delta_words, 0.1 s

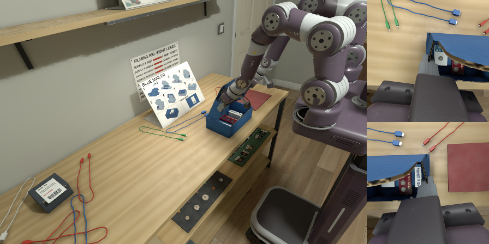R 308 577 1074, -39 85 35, 57 -7 82, 2. L 144 580 902, -39 85 35, 75 7 65, 2. Base. Camera 751, -5 58 81, 100 9 0

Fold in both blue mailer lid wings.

R down 1 tipaway 0 close 2 L left 1 down 1 tipaway 0 close 2 B500500500
